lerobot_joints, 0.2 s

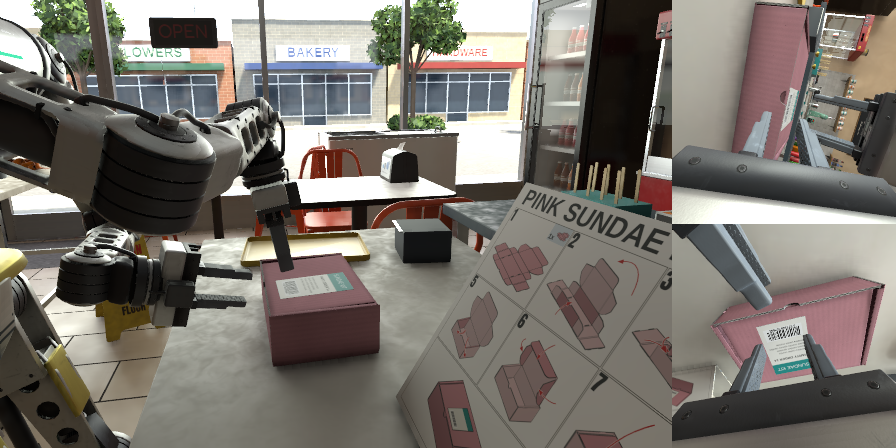R joints 65 15 -77 95 56 -95 74, 444 -9 127, 18 0 -98, 0 100 0, 50. L joints 19 2 -83 95 -56 -100 -6, 375 -21 87, 93 25 -27, 28 0 96, 34. Torso joints 449. Base. Camera 384 -688 357, 20 95 -25, 98 -21 -2
{"right_j1.pos": 64.6, "right_j2.pos": 15.1, "right_j3.pos": -76.6, "right_j4.pos": 95.0, "right_j5.pos": 55.7, "right_j6.pos": -95.0, "right_j7.pos": 74.2, "right_grip.pos": 45, "left_j1.pos": 18.7, "left_j2.pos": 2.4, "left_j3.pos": -83.5, "left_j4.pos": 94.7, "left_j5.pos": -56.1, "left_j6.pos": -100.2, "left_j7.pos": -5.9, "left_grip.pos": 31, "t1.pos": 449.0, "forward.pos": 0.0, "left.pos": 0.0, "turn_left.pos": 0.0}

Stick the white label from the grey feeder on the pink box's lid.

{"right_j1.pos": 68.0, "right_j2.pos": 15.1, "right_j3.pos": -73.6, "right_j4.pos": 98.8, "right_j5.pos": 59.6, "right_j6.pos": -100.4, "right_j7.pos": 76.3, "right_grip.pos": 73, "left_j1.pos": 17.3, "left_j2.pos": -0.2, "left_j3.pos": -80.3, "left_j4.pos": 102.1, "left_j5.pos": -55.1, "left_j6.pos": -103.8, "left_j7.pos": -16.2, "left_grip.pos": 58, "t1.pos": 448.8, "forward.pos": -0.1, "left.pos": 0.1, "turn_left.pos": 0.0}
